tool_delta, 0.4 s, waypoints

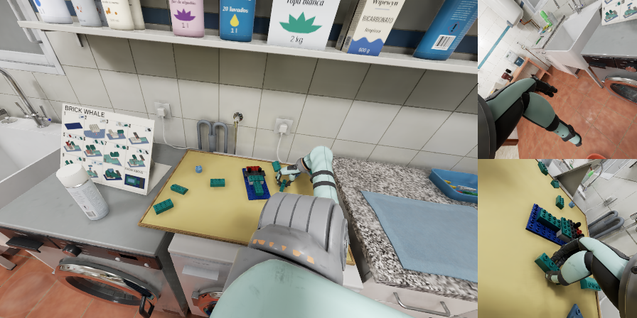R 237 554 549, 0 100 0, -93 0 36, 13, tips 13 26 105, 20 52 105, 5 51 106. L -525 337 -16, 0 100 0, 91 0 -41, 81, tips 13 10 103, 18 -89 104, 3 -90 105. Base. Head -66 36. Camera 1432, 4 61 79, 100 -7 0

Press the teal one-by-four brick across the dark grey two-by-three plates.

R498522450500500521487t502514495i499495498m500494496 L499500500500500500500 B500500500
